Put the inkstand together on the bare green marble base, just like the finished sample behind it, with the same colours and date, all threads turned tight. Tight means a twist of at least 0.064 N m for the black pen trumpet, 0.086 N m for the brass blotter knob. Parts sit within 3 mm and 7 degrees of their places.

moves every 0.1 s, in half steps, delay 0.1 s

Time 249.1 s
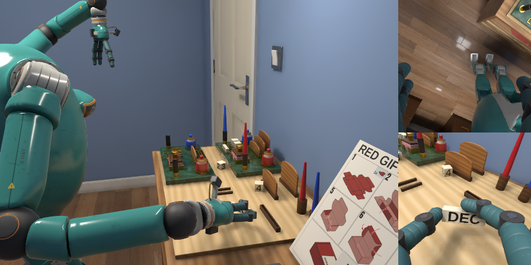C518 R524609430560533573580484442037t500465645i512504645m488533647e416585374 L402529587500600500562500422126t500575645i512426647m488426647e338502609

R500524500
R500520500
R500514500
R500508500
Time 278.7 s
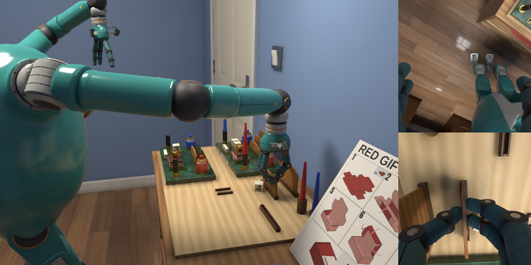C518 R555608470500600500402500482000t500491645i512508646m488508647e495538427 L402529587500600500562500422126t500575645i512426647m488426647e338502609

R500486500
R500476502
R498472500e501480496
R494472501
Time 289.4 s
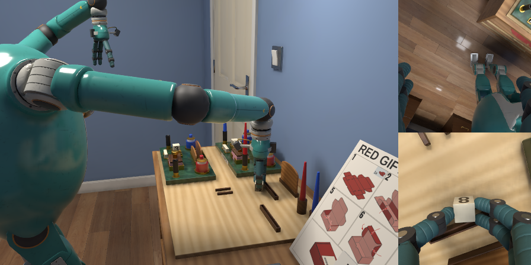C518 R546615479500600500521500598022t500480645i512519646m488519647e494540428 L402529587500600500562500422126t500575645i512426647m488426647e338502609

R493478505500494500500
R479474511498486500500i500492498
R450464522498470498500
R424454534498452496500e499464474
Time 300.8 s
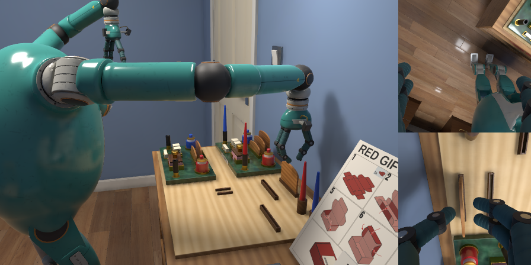C518 R570592473499600500402499482022t500480645i512519647m488519647e507528433 L412529593500600500563500423126t500575645i512426647m488426647e348502614

hold
R500500502
hold
R500504502t500504500i500495500m500496500
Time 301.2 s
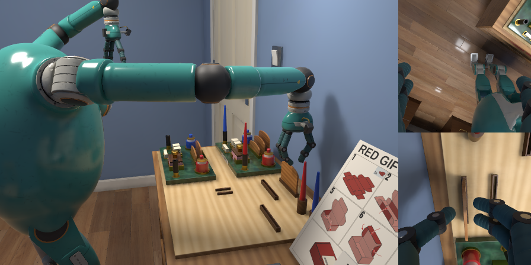C518 R571593472500600500402500482022t500480645i512519647m488519647e507529434 L412529593500600500563500423126t500575645i512426647m488426647e348502614

R500522502t500505500m500495500
R497542504i500494500m500495500
R498542502t500505500i500494500m500495500
R500530500t500505500i500494500m500495500
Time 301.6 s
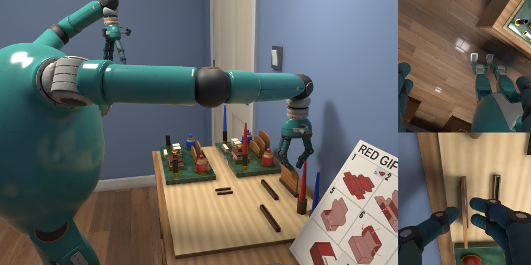C518 R570599473500600500402500482013t500484645i512514647m488515647e507532435 L412529593500600500563500423126t500575645i512426647m488426647e348502614

R500516500t500505500i500494500m500495500
R500508500t500505500i500494500m500495500
Rt500505500i500494500m500495500
Rt500499500i500499499m500495500
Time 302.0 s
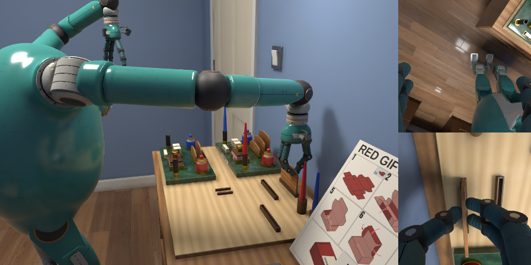C518 R570602473500600500402500482003t500489646i512509647m488509647e507534435 L412529593500600500563500423126t500575645i512426647m488426647e348502614

Rt500503499i500496498m500498499
Rt500507497i500494497m500496498
Rt500512494i500491496m500494496
Rt500512494i500491496m500493496
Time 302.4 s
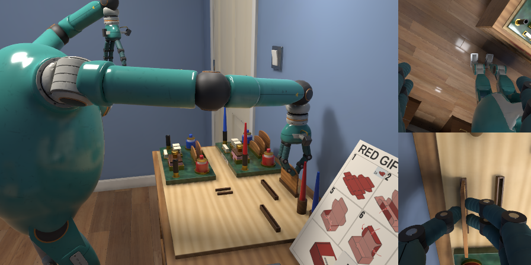C518 R570603473500600500402500482001t500489646i512508647m488508647e507534435 L412529593500600500563500423126t500575645i512426647m488426647e348502614

Ri500490496
R500500498m500492497
hold
hold
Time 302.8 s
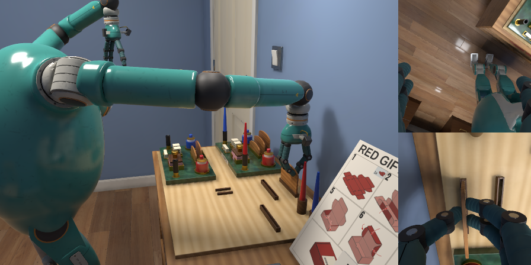C518 R570603472500600500402500482000t500490645i512507647m488508646e507534435 L412529593500600500563500423126t500575645i512426647m488426647e348502614

hold
R500494500
R500486500
R502476500
R500472502
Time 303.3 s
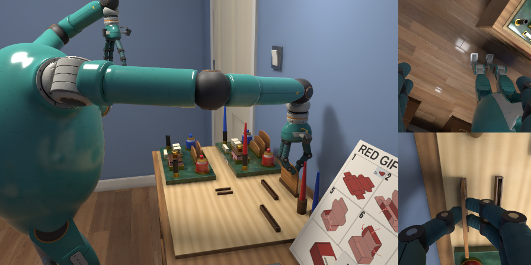C518 R570601472500600500402500482000t500490645i512507647m488508646e507533435 L412529593500600500563500423126t500575645i512426647m488426647e348502614

R499470506500500502500
R499468518
R494452546501500506500
R490438571500500510500
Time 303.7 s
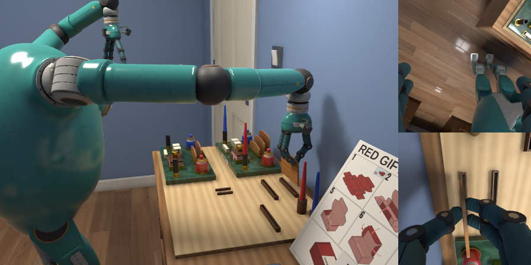C518 R570593475499600500402499482000t500490645i512507647m488508647e507530436 L412529593500600500563500423126t500575645i512426647m488426647e348502614

R483436592500500512500
R473444601498500512500
R467464592498498512500
R465482577500498512500
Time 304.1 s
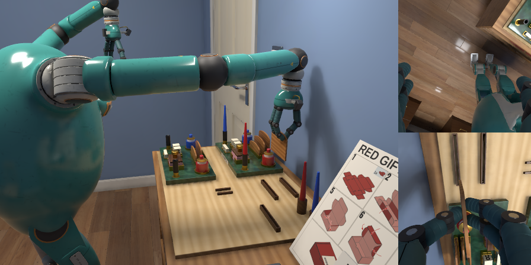C518 R565581496490599500402490482000t500490645i512507647m488508647e507526456 L412529593500600500563500423126t500575645i512426647m488426647e348502614

R464492571500500512500
R445496576500500514500
R423502583501498518500
R416508569501500518500e503512492
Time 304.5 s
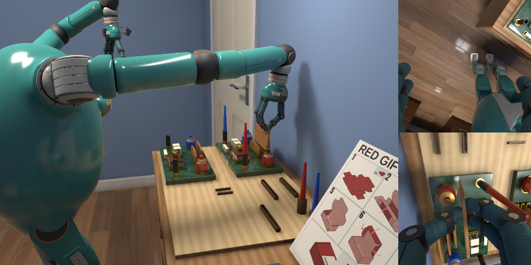C518 R554579512479598500404479481000t500490645i512507647m488508647e503525474 L412529593500600500563500423126t500575645i512426647m488426647e348502614

R412510554499500516500e511514469
R406516539499500516500e513520460
R393526533501500518500e514530454
R391534524501500518500
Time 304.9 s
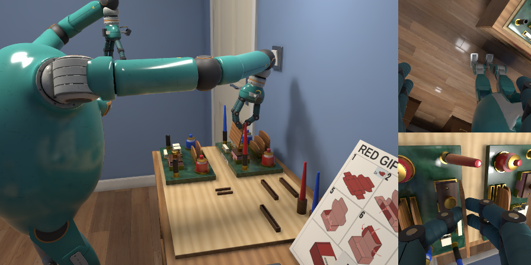C518 R534582524467595500407468481000t500490645i512507647m488508647e504528470 L412529593500600500563500423126t500575645i512426647m488426647e348502614

R396542515501500516500
R416538508502500512500
R449532502
R478522500501500504500
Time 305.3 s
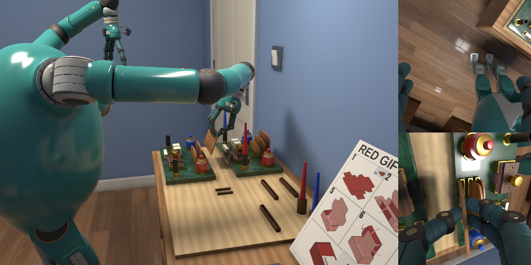C518 R514590528458591500411459480000t500490645i512507647m488508647e506536461 L412529593500600500563500423126t500575645i512426647m488426647e348502614

R494510499
R500504500
hold
hold
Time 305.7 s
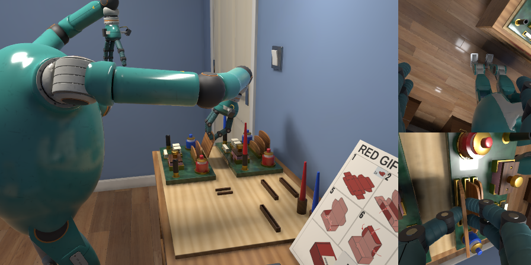C518 R512592528457590500411458480000t500490645i512507647m488508647e506538460 L412529593500600500563500423126t500575645i512426647m488426647e348502614

R496512510499504504500
R495524519501508508500
R496522513501508506500
R499510504
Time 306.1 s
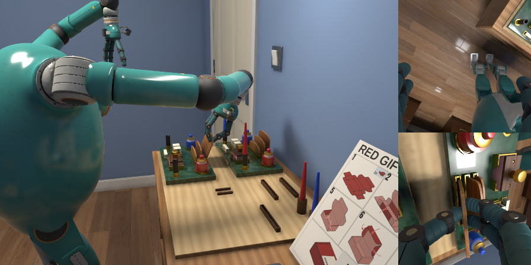C518 R511596530454589502412455484000t500490645i512507647m488508647e505540462 L412529593500600500563500423126t500575645i512426647m488426647e348502614

R502504500
R502504500500500498500
R494502497502500488500
R485500493504502478500
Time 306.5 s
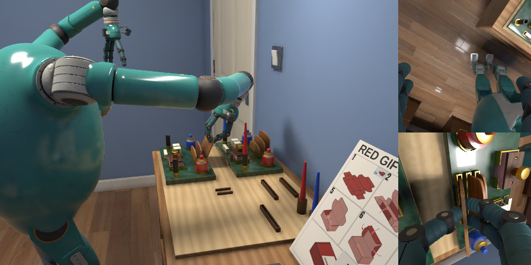C518 R512596531455589503411456484000t500491645i512507647m488508647e505541463 L412529593500600500563500423126t500575645i512426647m488426647e348502614

R477500490505502470500
R473504490505502468500e508480451
R471506489506504466500
R473508490505504468500t500509496m500491496
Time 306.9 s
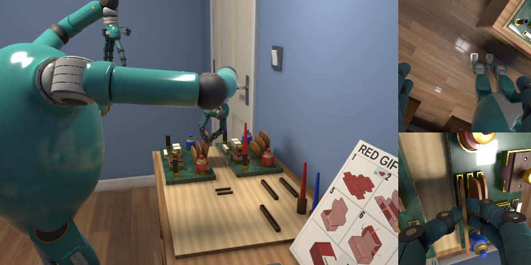C518 R508595530476597508404478485000t500491645i512507647m488508647e507538454 L412529593500600500563500423126t500575645i512426647m488426647e348502614

R483510491503502480500
hold
hold
hold
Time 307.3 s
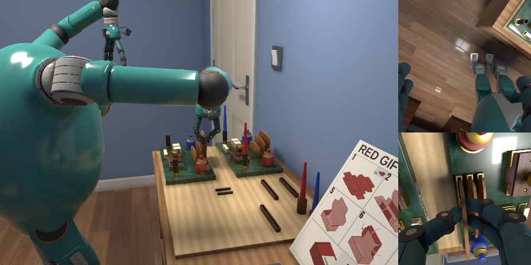C518 R505596529488599510402490486000t500491645i512507647m488508646e507536449 L412529593500600500563500423126t500575645i512426647m488426647e348502614

R501498496
R503490496498500502500
R511488498498498514500
R518492499496496524500
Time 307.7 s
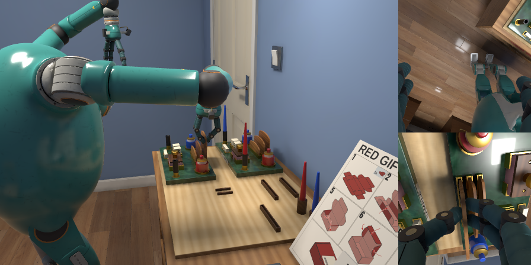C518 R505594528486599509402488485000t500490645i512507647m488508646e507535449 L412529593500600500563500423126t500575645i512426647m488426647e348502614

R523500496495496530500
R525502498495496530500
R525506498495496530500
R521508497495496528500
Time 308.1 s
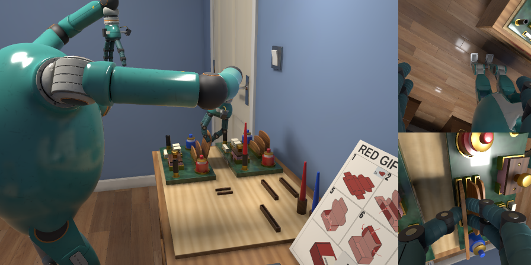C518 R510594528465593505407466483000t500490645i512507647m488508646e507537453 L412529593500600500563500423126t500575645i512426647m488426647e348502614

R512506498497498518500
hold
hold
hold
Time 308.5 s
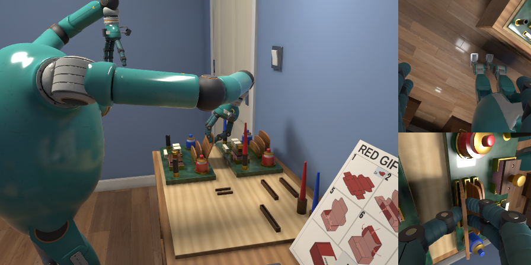C518 R512595527455589503412456483000t500490645i512507647m488508646e506540459 L412529593500600500563500423126t500575645i512426647m488426647e348502614

R499506508502500500500
R495510515504502501500
R496510513
R499508504
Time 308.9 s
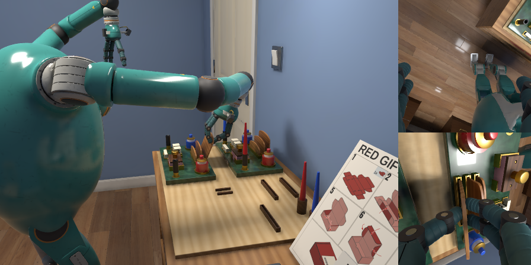C518 R511596529454589505412456483000t500490645i512507647m488508646e505540459 L412529593500600500563500423126t500575645i512426647m488426647e348502614

R502504500
R502502500
R494500499502500490500
R487498496504502478500
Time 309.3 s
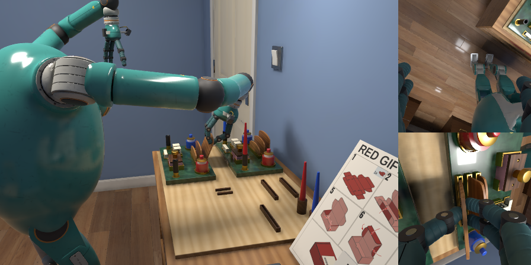C518 R511597530455589505411457483000t500490645i512507647m488508646e505541460 L412529593500600500563500423126t500575645i512426647m488426647e348502614

R479498492507502471500
R475500490508502467500
R475502492508504467500e505478458
R477502494505504470500
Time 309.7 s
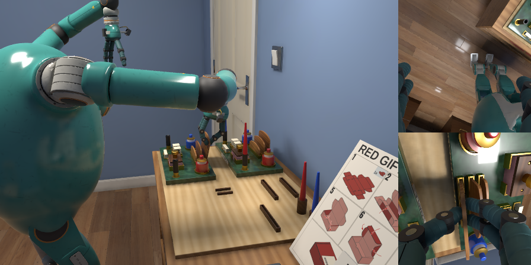C518 R507597528477597510404479483000t500490645i512507647m488508646e507538451 L412529593500600500563500423126t500575645i512426647m488426647e348502614

R484500497503502482500
R494500499
hold
hold
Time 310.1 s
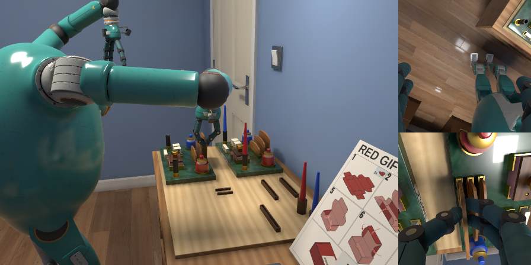C518 R505597528489599512402491484000t500490645i512507647m488508646e507536447 L412529593500600500563500423126t500575645i512426647m488426647e348502614

R500500498
R501500496500498500500
R500502500496498499500
R499504506490500496500
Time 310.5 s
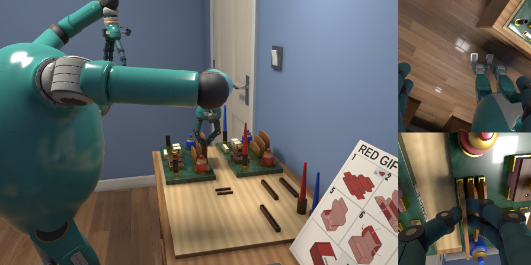C518 R505597527488599512402490483000t500490645i512507647m488508646e507536446 L412529593500600500563500423126t500575645i512426647m488426647e348502614

R499506508490500496500
R499508508492500499500
R499508506
R500506502498500500500
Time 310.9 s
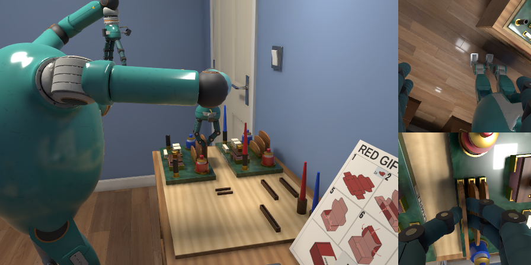C518 R505599529490599505402491484000t500490645i512507647m488508646e507536451 L412529593500600500563500423126t500575645i512426647m488426647e348502614

R500502500
hold
R500502500
hold
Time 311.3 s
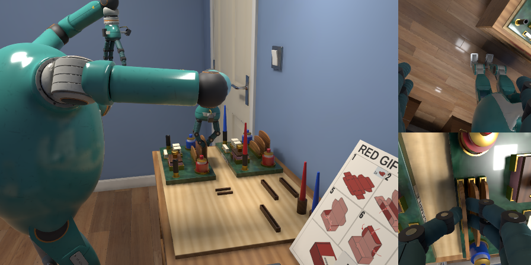C518 R505599529490599505402491484000t500490645i512507647m488508646e507536452 L412529593500600500563500423126t500575645i512426647m488426647e348502614

Rt500507498i500493497m500493497
Rt500502499i500497499m500498499
Rt500499500i500501500m500501500
Rt500498500i500502500m500502500
Rt500497500i500504500m500503500
Rt500496500i500504500m500504500
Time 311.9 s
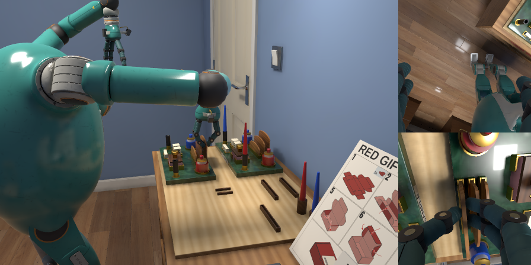C518 R505599529490599505402491484004t500488645i512509647m488510647e507536452 L412529593500600500563500423126t500575645i512426647m488426647e348502614

Rt500488500i500514500m500512500
Rt500490500i500512500
hold
Rm500506500
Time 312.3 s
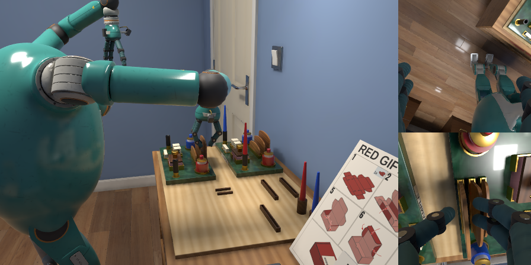C518 R505599529490599505402491484023t500478645i512519647m488518646e507536452 L412529593500600500563500423126t500575645i512426647m488426647e348502614

Ri500503500m500506501
Ri500503500m500506501
Ri500503500
Ri500503500m500506501
R498500500
R498492500m500506502
R498484500m500506502
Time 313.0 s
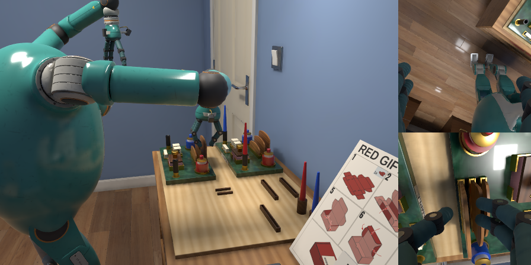C518 R505599529490599505402491484028t500477645i512522646m488521646e507536452 L412529593500600500563500423126t500575645i512426647m488426647e348502614

R500476498i500499500m500504501
R505470493m500498500
R518458477498504500500m500497499
R532450455498506498500m500496499
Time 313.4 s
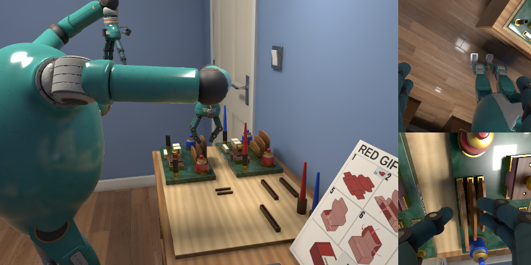C518 R505594528490599505402491484031t500477645i512523646m488526647e507534451 L412529593500600500563500423126t500575645i512426647m488426647e348502614

R548454431498510498500
R561462413498512498500
R564470405498512498500
R567474404498512498500e489468421
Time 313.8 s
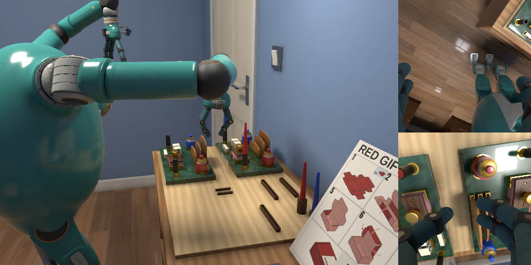C518 R515584514492600504401493491029t500477645i512522646m488522646e507528438 L412529593500600500563500423126t500575645i512426647m488426647e348502614

R567480402498512498500
R567484402498512498500
R569486402498514498500
R569488402498514498500
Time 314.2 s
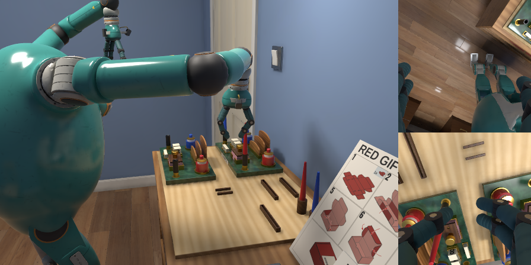C518 R530579492494600504400494500028t500477645i512522646m488522646e504522422 L412529593500600500563500423126t500575645i512426647m488426647e348502614

R569490402496512497500
R569490402496512497500
R569490402496514497500
R569490402496514497500e486484477
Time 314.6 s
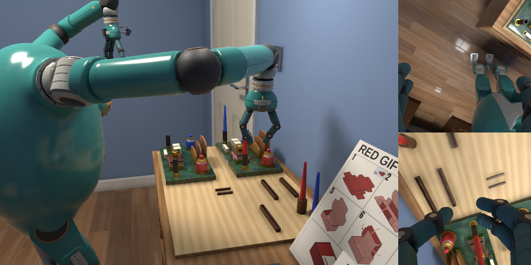C518 R545577470496600503401496510028t500477645i512522646m488522646e500519411 L412529593500600500563500423126t500575645i512426647m488426647e348502614

R569488402499512496500
R569488402499512496500
R567494402496514497500
R564500407496514497500
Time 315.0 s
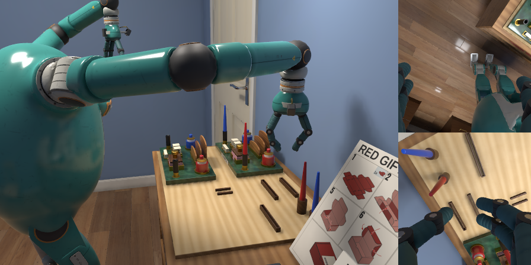C518 R560574448498600502402498520028t500477645i512522646m488522646e498517408 L412529593500600500563500423126t500575645i512426647m488426647e348502614

R555526422496510497500
R542554440496508497500
R524578465
R511586486
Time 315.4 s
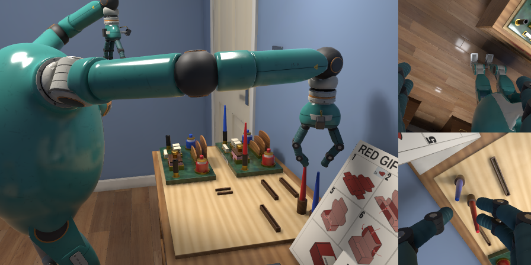C518 R571580431499600500404499528028t500477645i512522646m488522646e500522411 L412529593500600500563500423126t500575645i512426647m488426647e348502614

R505568497
R502540500
R500518502
hold
